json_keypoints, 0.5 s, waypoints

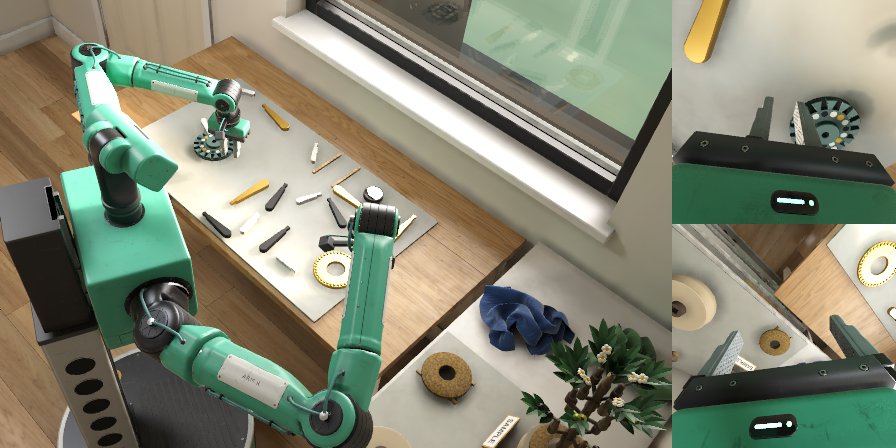R 477 -280 1111, 1 0 -100, 22 98 1, 110. L 402 470 852, 0 1 -100, -75 66 0, 27. Base. Camera 13 -1039 2317, 29 59 -75, 92 -38 6
{"right": {"points": [476.3, -280.8, 1230.8, 462.9, -343.7, 1110.4, 491.8, -217.0, 1111.2]}, "left": {"points": [401.3, 468.4, 972.1, 384.3, 485.1, 852.2, 419.4, 454.2, 852.0]}, "base": [0.0, 0.0, 0.000]}

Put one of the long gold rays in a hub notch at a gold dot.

{"right": {"points": [476.5, -281.5, 1230.5, 463.2, -344.3, 1110.1, 492.0, -217.6, 1111.0]}, "left": {"points": [416.2, 350.7, 958.4, 407.8, 372.8, 838.5, 426.1, 329.7, 838.4]}, "base": [-0.1, 0.4, 0.000]}
